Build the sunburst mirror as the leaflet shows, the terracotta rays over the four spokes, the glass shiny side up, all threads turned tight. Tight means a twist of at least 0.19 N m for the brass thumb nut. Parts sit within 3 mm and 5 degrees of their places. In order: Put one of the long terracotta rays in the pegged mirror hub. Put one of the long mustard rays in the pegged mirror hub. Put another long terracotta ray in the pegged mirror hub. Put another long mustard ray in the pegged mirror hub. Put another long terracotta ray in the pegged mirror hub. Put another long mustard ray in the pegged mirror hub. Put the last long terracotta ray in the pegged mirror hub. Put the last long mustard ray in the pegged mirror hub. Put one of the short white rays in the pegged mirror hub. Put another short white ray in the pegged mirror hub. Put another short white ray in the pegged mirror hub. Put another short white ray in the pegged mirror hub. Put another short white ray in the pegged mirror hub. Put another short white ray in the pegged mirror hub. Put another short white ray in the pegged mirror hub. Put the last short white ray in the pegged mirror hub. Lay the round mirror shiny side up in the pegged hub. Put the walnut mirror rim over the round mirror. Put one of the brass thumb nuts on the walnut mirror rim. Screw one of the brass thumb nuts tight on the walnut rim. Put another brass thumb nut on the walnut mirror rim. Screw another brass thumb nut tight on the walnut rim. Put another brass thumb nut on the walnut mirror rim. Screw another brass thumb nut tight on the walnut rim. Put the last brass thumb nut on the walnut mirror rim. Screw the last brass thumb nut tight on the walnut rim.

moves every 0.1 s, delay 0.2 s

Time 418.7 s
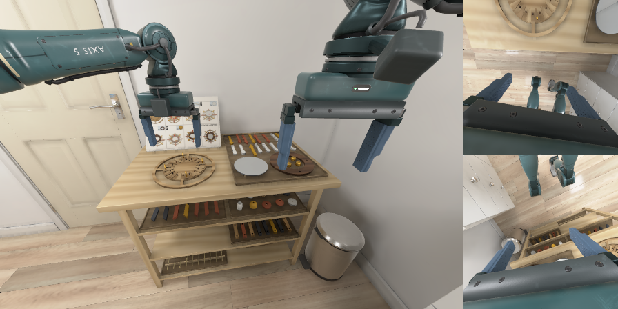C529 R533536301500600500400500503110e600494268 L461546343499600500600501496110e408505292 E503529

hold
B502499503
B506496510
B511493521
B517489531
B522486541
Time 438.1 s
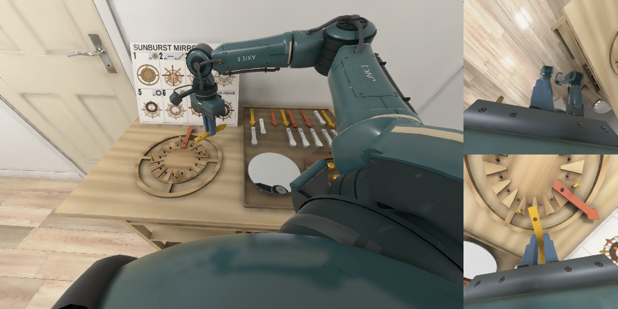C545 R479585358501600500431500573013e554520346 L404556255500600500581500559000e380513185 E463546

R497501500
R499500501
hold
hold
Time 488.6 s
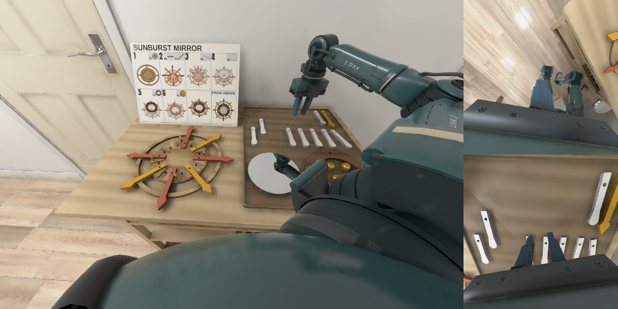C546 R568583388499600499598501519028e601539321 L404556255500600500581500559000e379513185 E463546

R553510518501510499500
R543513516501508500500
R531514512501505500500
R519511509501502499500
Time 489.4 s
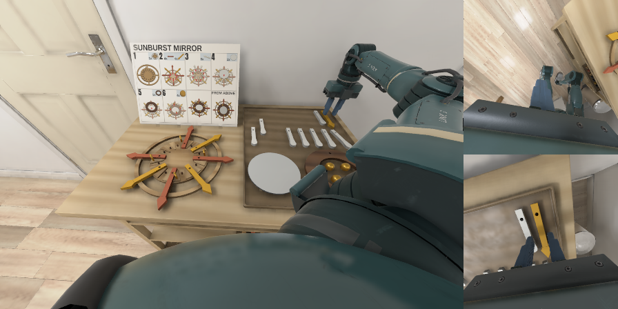C546 R604590400500600500600500495028e598538325 L404556255500600500581500559000e379513185 E463546

hold
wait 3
R500500500500500500496
hold
hold
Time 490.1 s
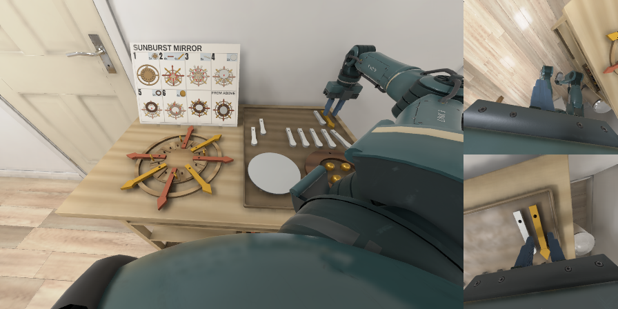C546 R604591400500600500600500495028e598538325 L404556255500600500581500559000e379513185 E463546

hold
R500502500
R501505500500499500500
R501509500
R501512500
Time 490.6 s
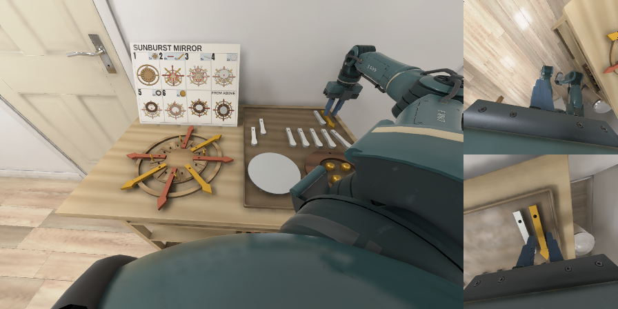C546 R604591400500600500600500495024e598538325 L404556255500600500581500559000e379513185 E463546

R501511500
R500507500
R500503500500499500476
hold
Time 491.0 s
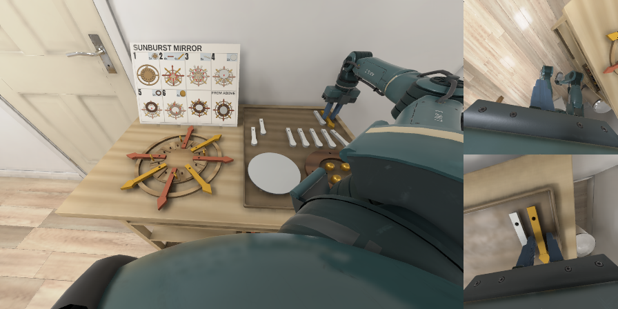C546 R605596400500600500600500496024e598539325 L404556255500600500581500559000e379513185 E463546

hold
hold
hold
hold
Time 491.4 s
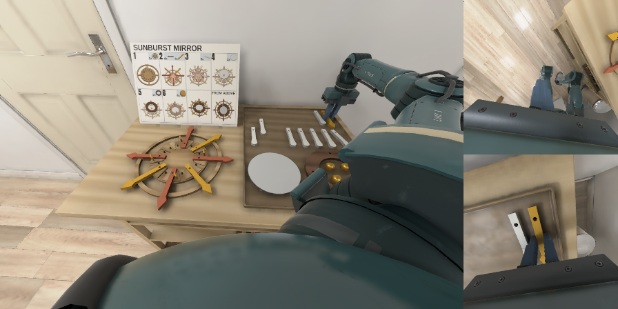C546 R605597400500600500600500497013e598539325 L404556255500600500581500559000e379513185 E463546

R499497500
R499491500
R494481498500498500500
R487470495500493500500
R473470490500485500500
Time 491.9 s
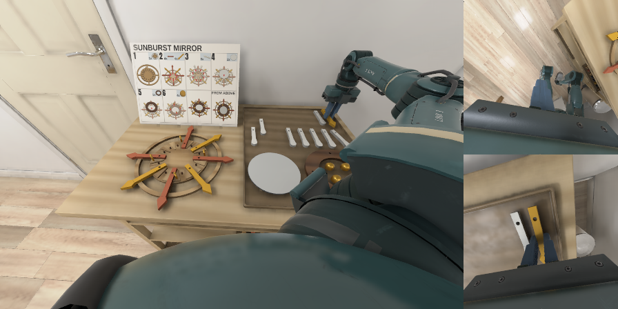C546 R604594400500600500600500497013e598539325 L404556255500600500581500559000e379513185 E463546

R455479483499476500500
R443488479499469500500
R439495478500464500500
R439500478500461500500
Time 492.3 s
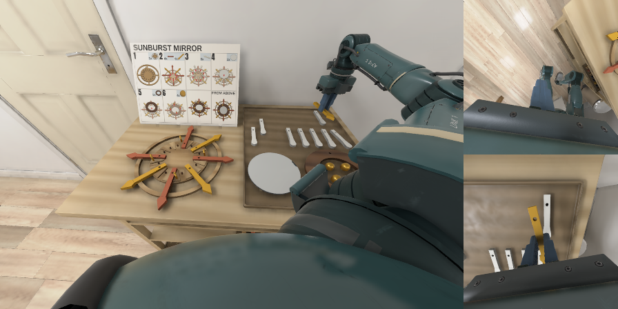C545 R589583395500600500597500525013e601539322 L404556255500600500581500559000e379513185 E463546

R441501479499459500500
R444501480499459501500
R446501481499459501500
R448501483500459500500
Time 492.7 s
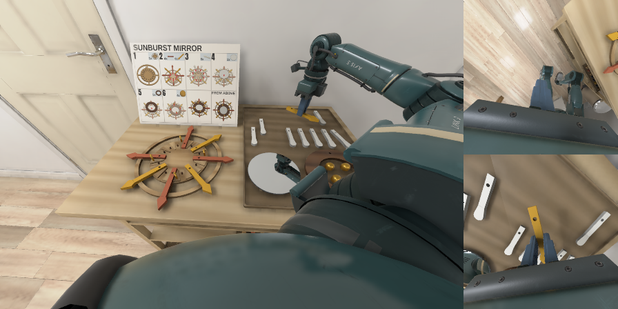C545 R563582385501600500566499575013e601539321 L404556255500600500581500559000e379513185 E463546

R450500484500459500500
R451500485499460501500e483492516
R451500486499460501500e480490517
R452500488500459500500e476489519
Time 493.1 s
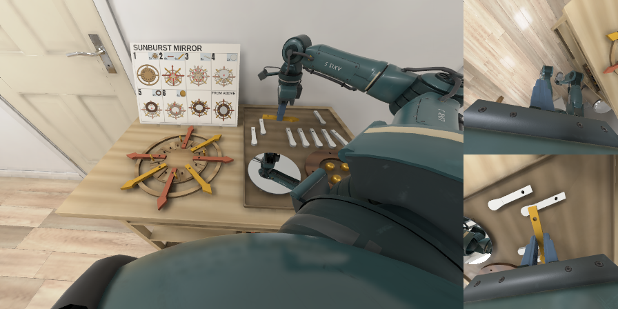C546 R541582378501600500510500600013e597537326 L404556255500600500581500559000e379513185 E463546

R452500489501459500500
R452500489500460500500
R452500489500460500500
R450500491500460501500
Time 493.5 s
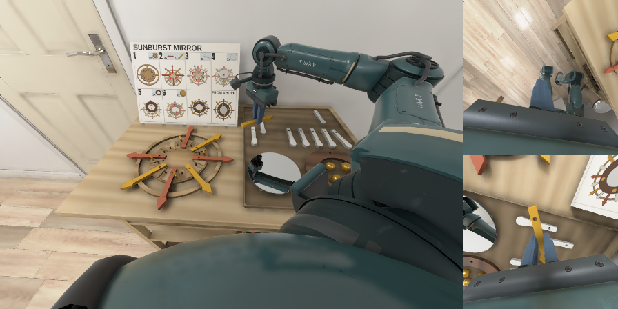C546 R520582372501600500450500586013e586533334 L404556255500600500581500559000e379513185 E463546

R449500491500460501500
R448500492500460500500
R447500492500460500500e454493514
R444499493500459500500e451493511
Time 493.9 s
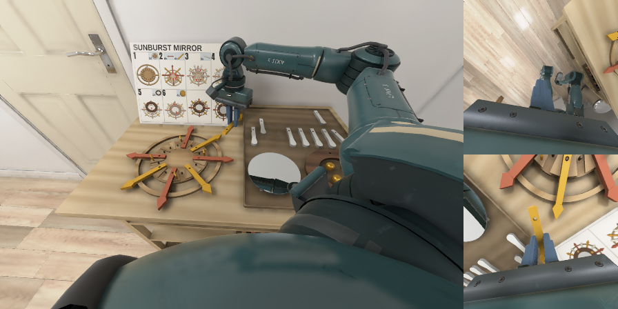C546 R497582368500600500409500541013e571530343 L404556255500600500581500559000e379513185 E463546

R442499493500459501500e448495508
R439500492500461501500
R436500492501462501500
R437501493501466500500
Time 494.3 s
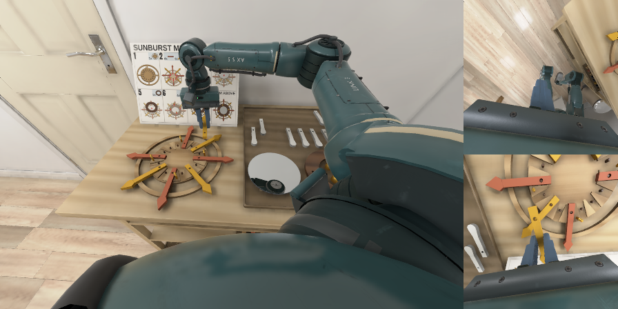C545 R472582365500600500402500481013e549528348 L404556255500600500581500559000e379513185 E463546

R442504493501472500500
R452506494500480501500
R466508496500488501500
R479507499501495501500
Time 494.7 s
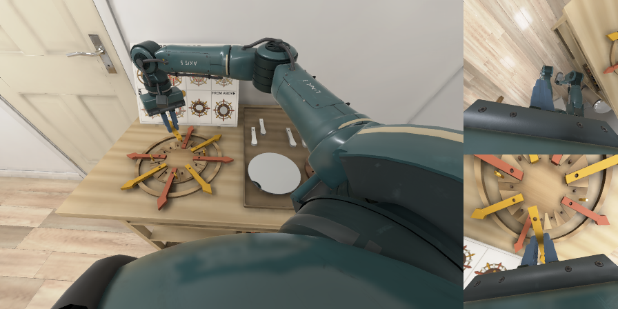C546 R446584361500600500422500438013e522529346 L404556255500600500581500559000e379513185 E463546

R489505500
R496503500500500500500
hold
hold
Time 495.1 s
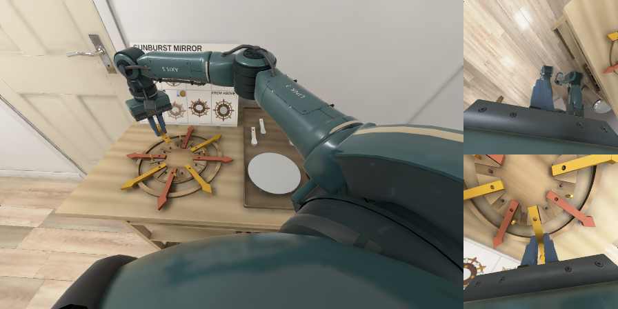C546 R437586360500600500427500432013e511531342 L404556255500600500581500559000e379513185 E463546

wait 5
R500505501
R501510501
R501515500
R501517500
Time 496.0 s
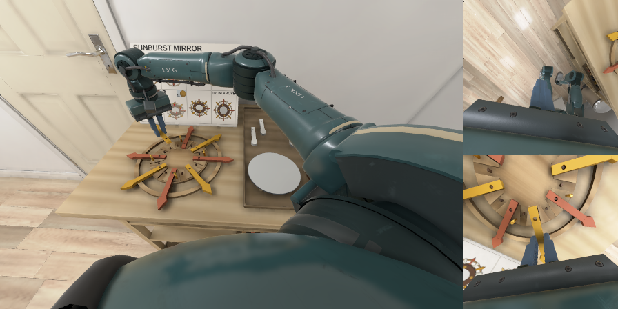C546 R437587360500600500426500432013e511531342 L404556255500600500581500559000e379513185 E463546

R501514500
R500509500
R500507500
R500506500
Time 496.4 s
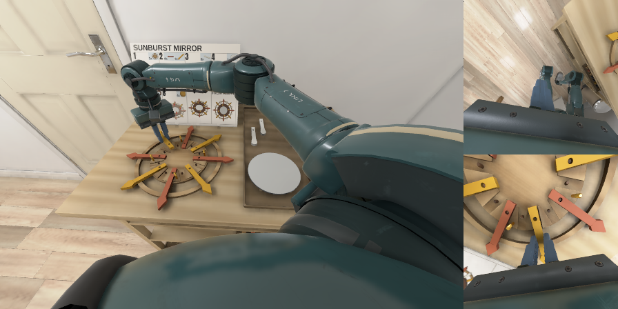C546 R438594360500600500426500432013e511534343 L404556255500600500581500559000e379513185 E463546

hold
R500503500
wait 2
R500502500
R499501499
hold
R499502499
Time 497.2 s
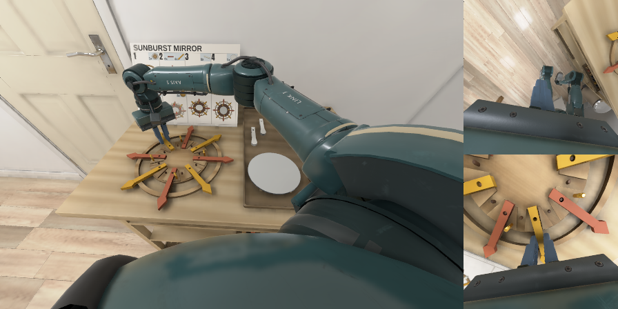C545 R438595361500600500426500432013e511535343 L404556255500600500581500559000e379513185 E463546

R500502500
R500503500
hold
hold
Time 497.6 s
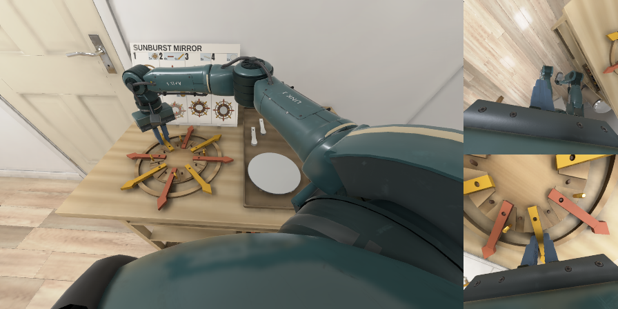C546 R437596360500600500427500432013e511536343 L404556255500600500581500559000e379513185 E463546

R500501500500500500515
hold
hold
hold
hold
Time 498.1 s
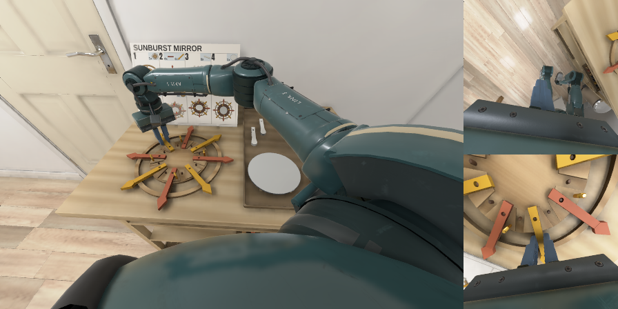C545 R437596360500600500426500432014e511536343 L404556255500600500581500559000e379513185 E463546

hold
R500496500
R500490500
R505480500500503500500
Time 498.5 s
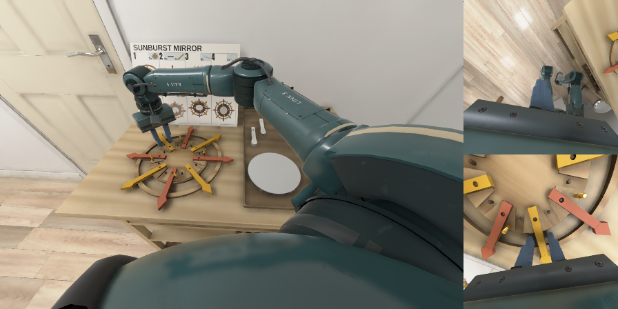C545 R437597360500600500426500432028e511536343 L404556255500600500581500559000e379513185 E463546

R512469498500509500500
R525471496500520500500
R540484494500532500500e544485511
R547495494499540500500
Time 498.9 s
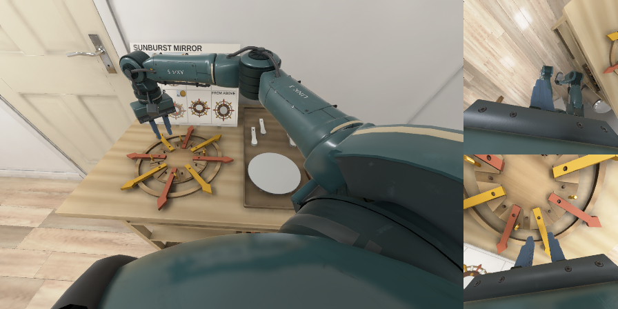C546 R441586360500600500420500440028e514532344 L404556255500600500581500559000e379513185 E463546

R545498494499542500500
R541500494499542499500
R539501494499543499500
R537501494499543500500
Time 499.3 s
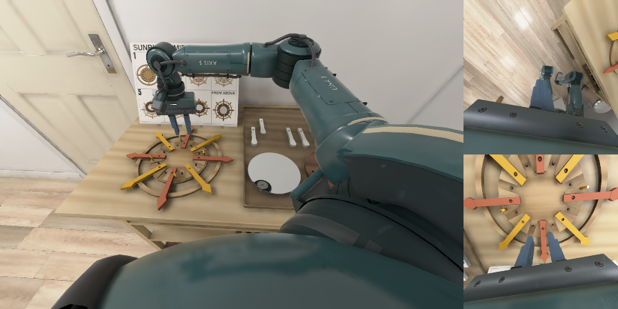C546 R460583357499600501400499495028e533527348 L404556255500600500581500559000e379513185 E463546

R535500495500542500500
R534500496500542500500
R533501496499543500500e533497494
R533501497499543500500e531498493
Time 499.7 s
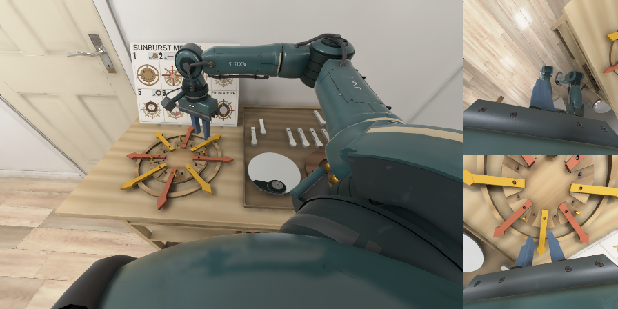C546 R476583355500600501417499556028e550527348 L404556255500600500581500559000e379513185 E463546

R532500498499542499500
R532500500499542499500
R533500501500542500500
R533500502500542500500
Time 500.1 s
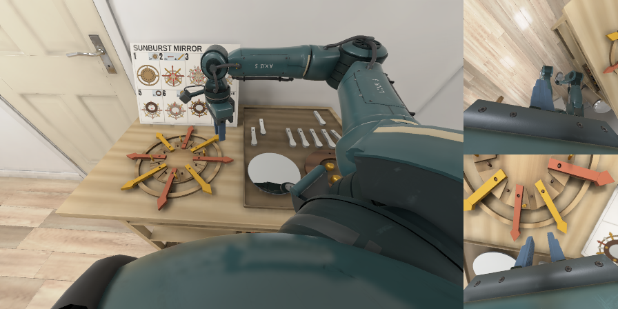C545 R491584354500600500468500595028e564527345 L404557255500600500581500559000e379513185 E463546

R533500504500542500500
R532500508500542500500
R532499511499542500500
R530499517499542500500
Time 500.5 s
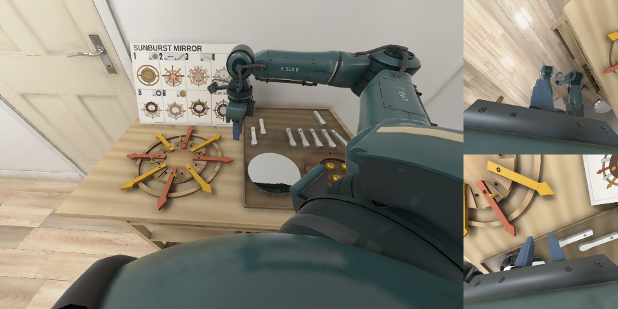C546 R506584355500600500531500595028e578530340 L404557255500600500581500559000e379513185 E463546

R527500524500542499500
R525502530500542499500e508501494
R523504536500542500500e504500497
R522508537500539500500e501500499
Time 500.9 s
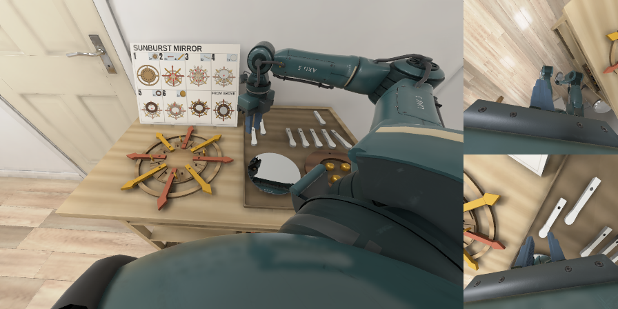C545 R518583364500600500582500557028e587533334 L404557255500600500581500559000e379513185 E463546

R521513535500534500500
R517514530500525500500
R512513521500514500500
R507509513501506500500
